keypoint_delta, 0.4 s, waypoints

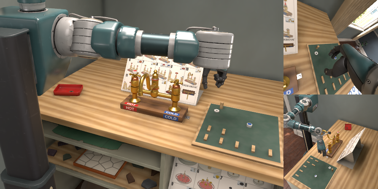R 307 472 1048, 0 100 -1, 93 1 38, 47, tips 15 17 125, 23 81 126, 6 76 125, -10 40 66, -22 39 60. Base. Camera 1512, 1 45 89, 100 -2 0

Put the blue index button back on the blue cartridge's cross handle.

R641575452515501508486500496t500507500i500490500m500493500r500501499l501501499 B500500500
